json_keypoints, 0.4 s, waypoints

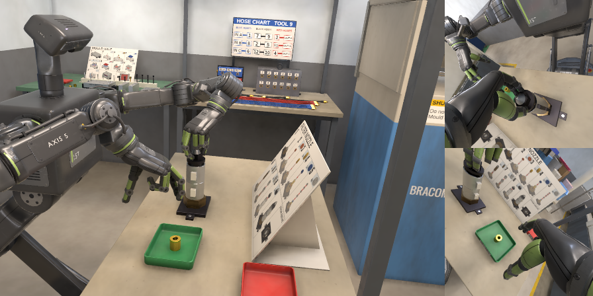R 375 -230 175, 0 0 -100, 92 38 0, 96, tips 15 -12 123, 24 105 124, 6 106 125, -10 40 66, -21 39 59. L 431 39 185, 0 0 -100, 68 73 0, 32, tips 14 -21 125, 24 -68 126, 6 -68 126, -10 -40 66, -21 -39 59. Base. Camera 581 -942 572, -7 94 -35, 99 10 6
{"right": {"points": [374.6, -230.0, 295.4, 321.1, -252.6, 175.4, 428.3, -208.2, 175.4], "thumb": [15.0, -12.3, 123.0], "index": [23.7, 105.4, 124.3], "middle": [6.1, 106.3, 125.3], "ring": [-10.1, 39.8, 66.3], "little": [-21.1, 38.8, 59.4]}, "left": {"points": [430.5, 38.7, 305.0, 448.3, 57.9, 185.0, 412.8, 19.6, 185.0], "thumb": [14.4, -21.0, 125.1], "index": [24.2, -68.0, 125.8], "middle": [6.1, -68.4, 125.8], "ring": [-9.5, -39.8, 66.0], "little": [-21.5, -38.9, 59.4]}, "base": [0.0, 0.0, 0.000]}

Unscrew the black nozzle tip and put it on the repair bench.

{"right": {"points": [374.5, -229.4, 295.6, 321.1, -252.0, 175.6, 428.3, -207.7, 175.6], "thumb": [14.9, -12.0, 123.1], "index": [23.8, 105.4, 124.3], "middle": [5.4, 106.3, 125.3], "ring": [-10.1, 39.9, 65.9], "little": [-20.8, 38.8, 59.4]}, "left": {"points": [429.1, 39.5, 304.5, 428.1, 56.1, 184.6, 430.9, 23.5, 184.5], "thumb": [19.8, -63.0, 107.7], "index": [21.3, -46.1, 117.9], "middle": [5.0, -49.0, 117.1], "ring": [-9.5, -40.2, 61.3], "little": [-20.2, -38.9, 55.4]}, "base": [0.0, -0.1, 0.000]}
